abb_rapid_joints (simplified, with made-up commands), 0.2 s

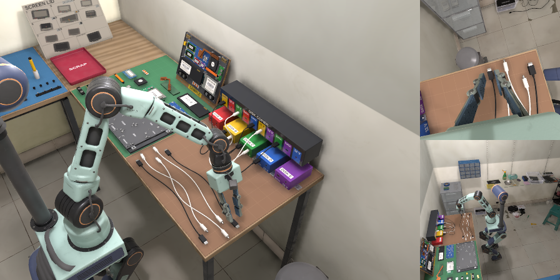R joints -14 23 -39 111 -6 43 72, 446 -236 59, 0 -34 -94, -100 1 0, 27. Torso joints 235. Base. Camera -32 -771 1082, 42 59 -69, 80 -59 -1
MoveAbsJ [-13.7,22.7,-39.0,110.9,-6.2,43.5,72.4], v10, fine, tool0;
g_MoveTo 26.9;
Set_torso [234.6];
Set_base [0.0,0.0,0.0];

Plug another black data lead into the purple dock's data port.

MoveAbsJ [-13.7,23.0,-38.9,110.9,-6.1,43.3,72.4], v10, fine, tool0;
